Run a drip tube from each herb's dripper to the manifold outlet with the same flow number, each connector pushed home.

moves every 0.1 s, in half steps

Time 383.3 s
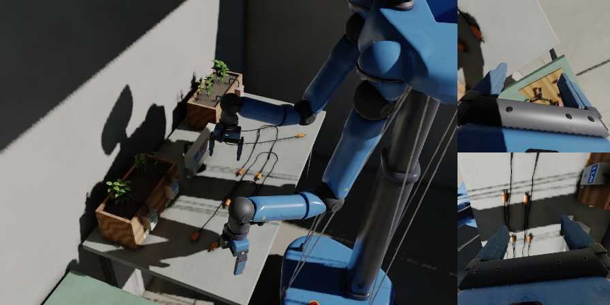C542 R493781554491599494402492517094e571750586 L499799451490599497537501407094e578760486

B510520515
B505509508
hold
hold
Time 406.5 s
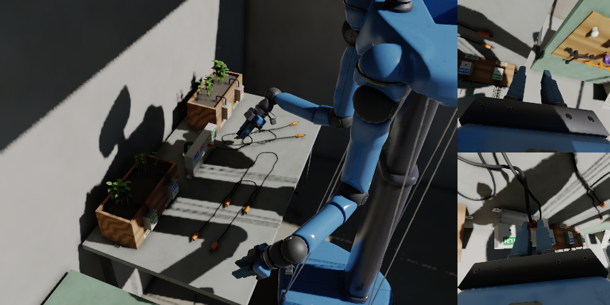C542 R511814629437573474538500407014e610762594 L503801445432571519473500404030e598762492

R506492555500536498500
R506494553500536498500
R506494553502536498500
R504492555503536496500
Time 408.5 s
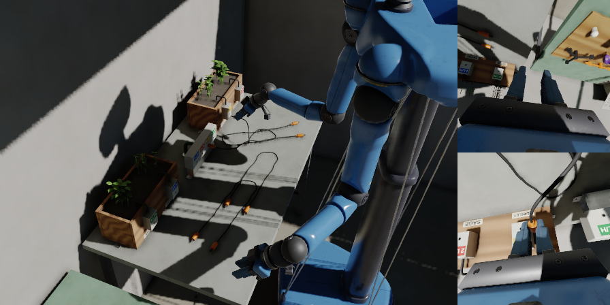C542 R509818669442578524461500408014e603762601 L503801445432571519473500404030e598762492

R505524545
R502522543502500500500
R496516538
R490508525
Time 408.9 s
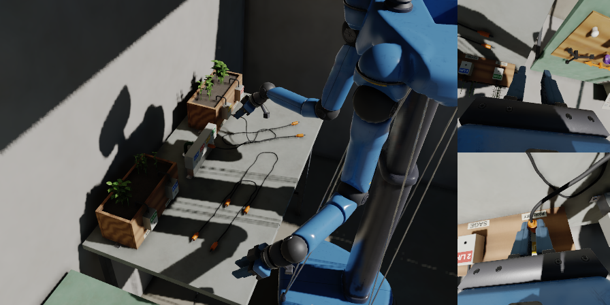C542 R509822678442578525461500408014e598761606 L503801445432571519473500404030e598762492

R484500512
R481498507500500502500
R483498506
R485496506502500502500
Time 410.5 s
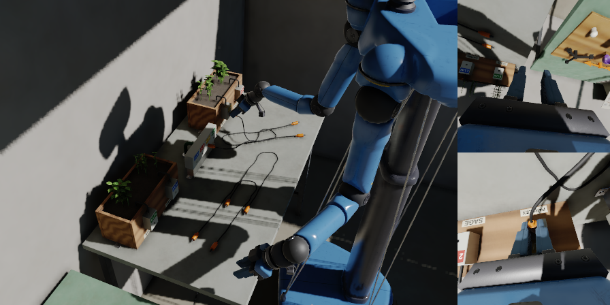C542 R504822680442578525461500408014e593759611 L504801445432571519473500404030e598762492

hold
hold
R465490515
R461490516
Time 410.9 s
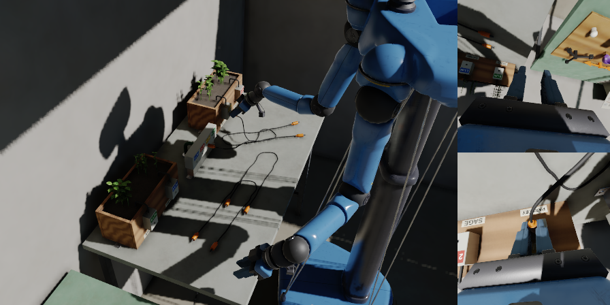C542 R504822680442578525461500408014e593759611 L504801445432571519473500404030e598762492

hold
R465492515505500509500
R485494508503500505500
R502498498502500500500
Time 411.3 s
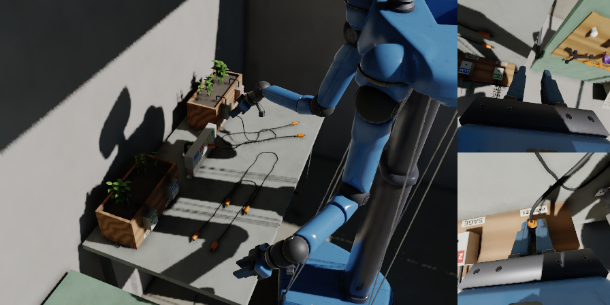C542 R504822680442578525461500408014e593760611 L503801445432571519473500404030e598762492

R505500497500500500500
R505500495
hold
R503500496
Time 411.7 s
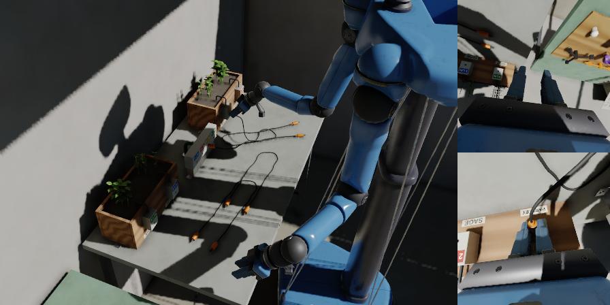C542 R504822680442578525461500408014e594760610 L503801445432571519473500404030e598762492

R503500496500500500516
hold
hold
hold
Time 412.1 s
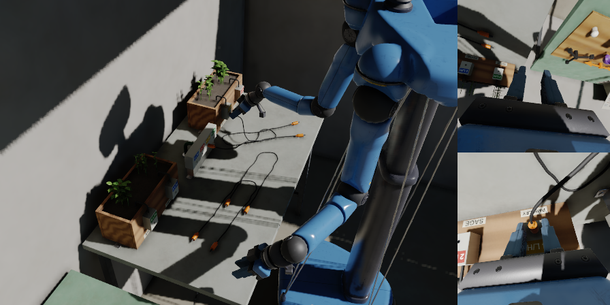C542 R505822679442578525461500408030e594760610 L503801445432571519473500404030e598762492

hold
hold
hold
hold
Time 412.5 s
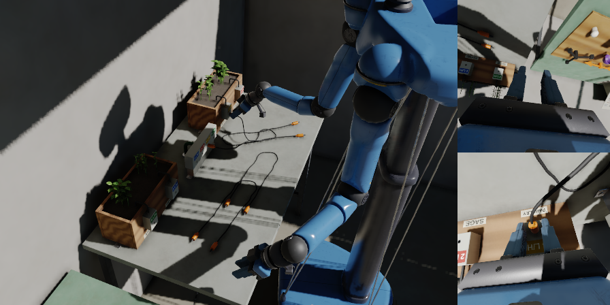C542 R505822680442578525460500408030e595760610 L503801445432571519473500404030e598762492

R509490495
R519480493
R532470491500506500500
R542464488500514500500
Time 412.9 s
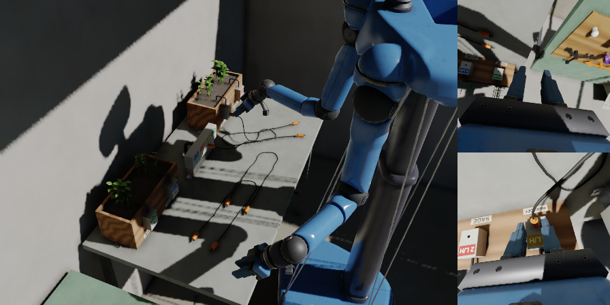C542 R510817678443578527457500410030e598761606 L503801445432571519473500404030e598762492

R544470492500526502500
R542480500502534502500
R538488504502536502500
R536494505502536502500
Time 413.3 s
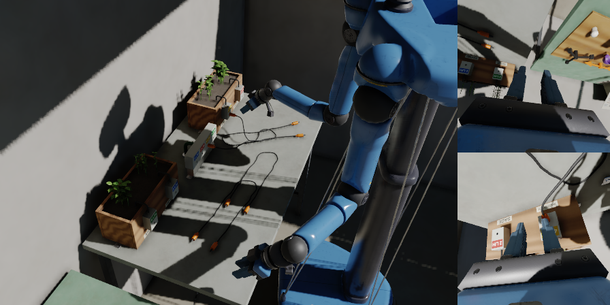C542 R519813678451577541436500423030e605762599 L503801445432571519473500404030e598762492

R537498508504536503500
R537498508504538503500
R539500508502538502500
R539500508502538502500
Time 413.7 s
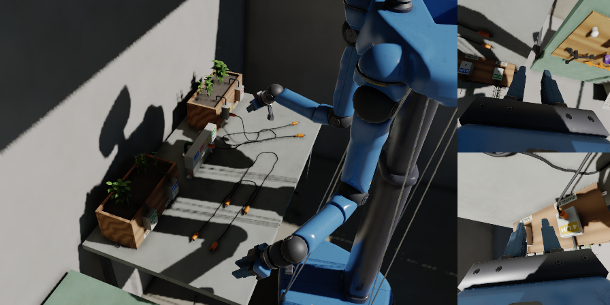C542 R528813679463575555417500444030e609762595 L503801445432571519473500404030e598762492

R539500508502538500500
R539500508502536500500
R540500506502538500500
R540500506502538500500
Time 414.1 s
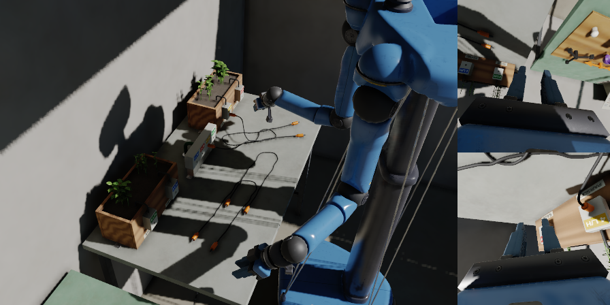C542 R537813681480574565404500471030e611762594 L503801445432571519473500404030e598762492

R540500506502538500500
R540500506500538500500
R540500504500538500500
R542500504500538500500
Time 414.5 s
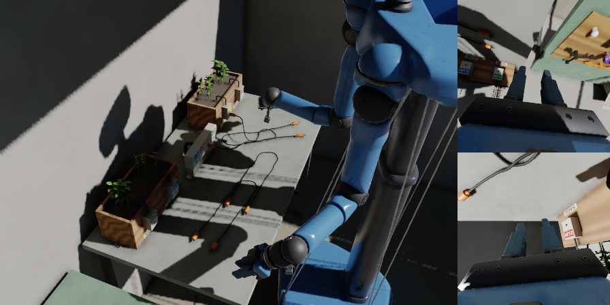C542 R546813682500573568400500499030e610762595 L503801445432571519473500404030e598762492

R542500504500538500500
R540500504500538500500
R538500502500536500500
R540500500498536500500
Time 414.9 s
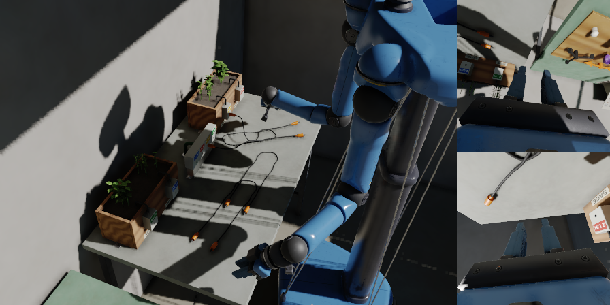C542 R555813683519573565404500528030e608762596 L503801445432571519473500404030e598762492

R540500500498538500500
R540500502498538502500
R540502500498538502500
R538504500498538502500
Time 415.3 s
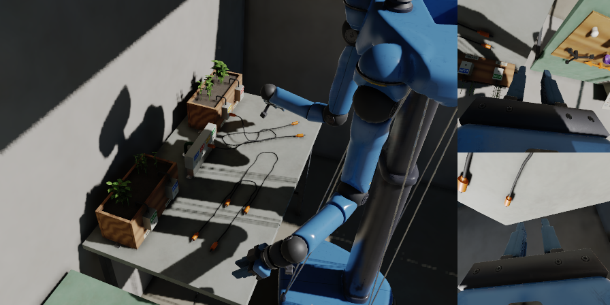C542 R564813683536575556416499554030e605762599 L503801445432571519473500404030e598762492

R536504499498536502500
R537508497498536502500
R537510497498538502500
R536512499498538502500
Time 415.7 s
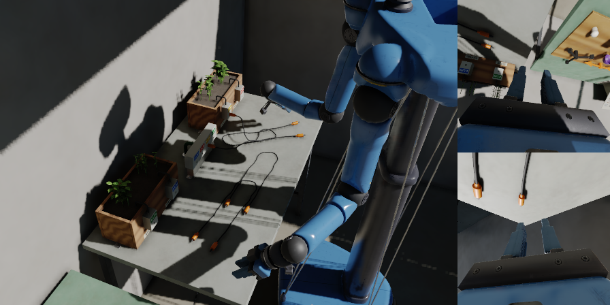C542 R572815682549576542435499576030e601762602 L503801445432571519473500404030e598762492

R536514499498536502500
R535514499498532502500
R529512498498524502500
R520508499500514502500
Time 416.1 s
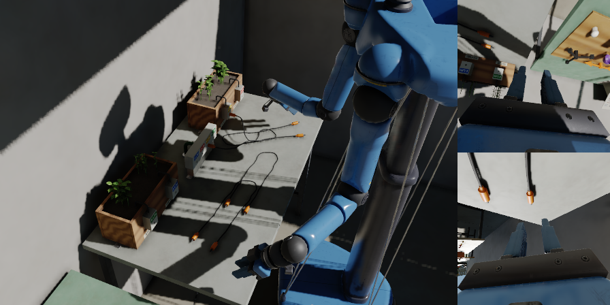C542 R579818682556578530453500588030e599761606 L503801445432571519473500404030e598762492

R510504499500506500500
R504502499
hold
hold
R499518504500504500500
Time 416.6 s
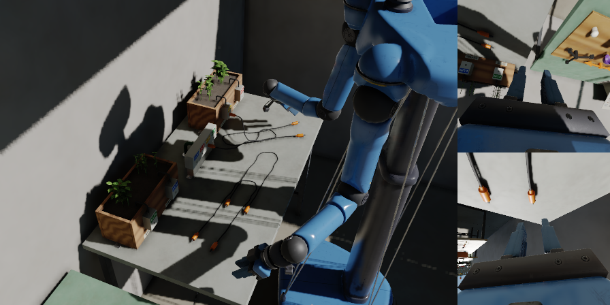C542 R580819682556577529454500589030e599761606 L503801445432571519473500404030e598762492

R501538506500510500500
R505558507500512500500
R505570507500512502500
R509564505500508502500
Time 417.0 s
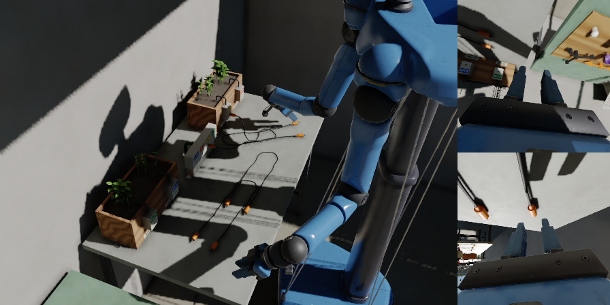C542 R581831683558578524462500593030e595760612 L503801445432571519473500404030e598762492

R513546506
R512528504
R508514503500500500500
R504506503
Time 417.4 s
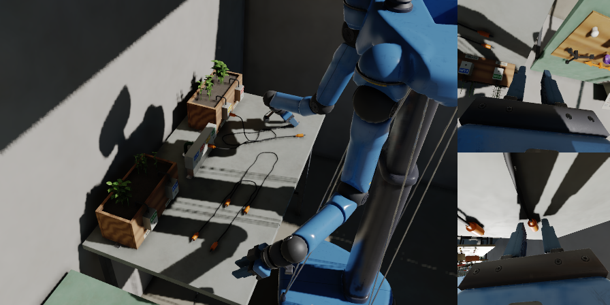C542 R583838685559578523464500593030e594759614 L503801445432571519473500404030e598762492

R502502500
hold
hold
R500498500500500500470
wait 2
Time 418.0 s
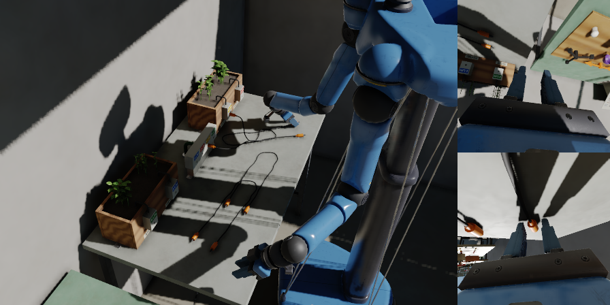C542 R583839685559578523464500593030e594759614 L503801445432571519473500404030e598762492

hold
hold
hold
hold
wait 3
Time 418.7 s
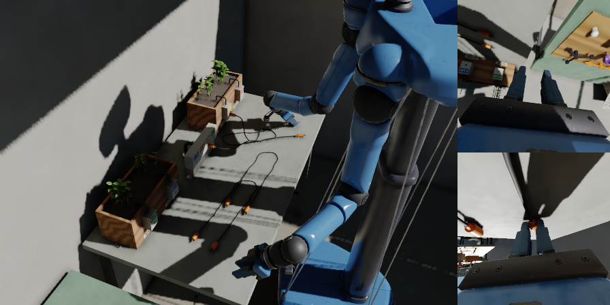C542 R583839685559578523464500593015e594759614 L503801445432571519473500404030e598762492

R498488500500498500500
R496474497500496500500
R493454495500488500500
R489438492500478498500
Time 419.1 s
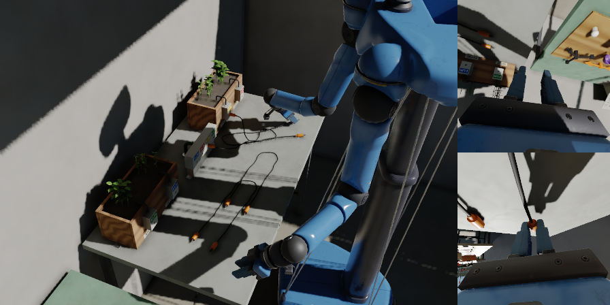C542 R582833684557578526459500591015e596760611 L503801445432571519473500404030e598762492

R481436489503470496500
R474442484503466496500
R467454477503464496500
R458468469503462496500
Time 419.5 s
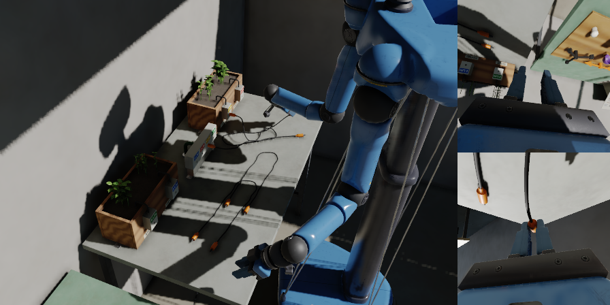C542 R577820680551576541438499578015e603762601 L503801445432571519473500404030e598762492

R451480464503462496500
R447488460500462498500
R447494460500462498500
R445494460502462500500
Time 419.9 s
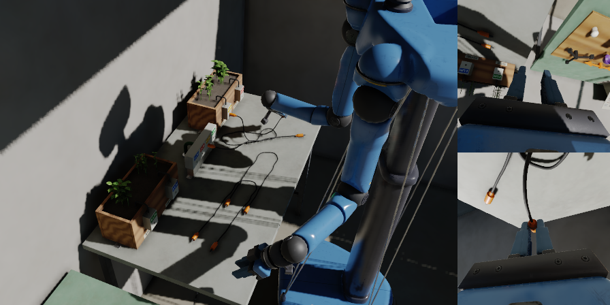C542 R565817672538574555418500557015e609762596 L503801445432571519473500404030e598762492

R445494460502464500500
R446494458502464500500
R446496458500462500500
R444496457500462500500
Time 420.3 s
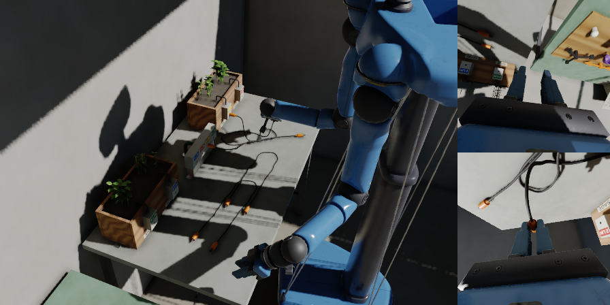C542 R553816662521573565405500531015e614762594 L503801445432571519473500404030e598762492

R444496457500464500500
R444494457500462500500
R444494455500462500500
R444496455500462500500
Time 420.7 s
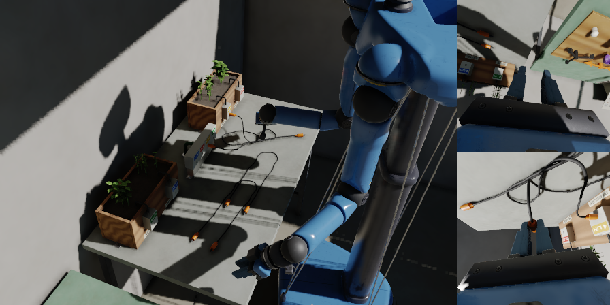C542 R540814652502573568400500502015e616762594 L503801445432571519473500404030e598762492

R444496455500462500500
R444494453498464500500
R444494453498464500500
R444494453498462502500
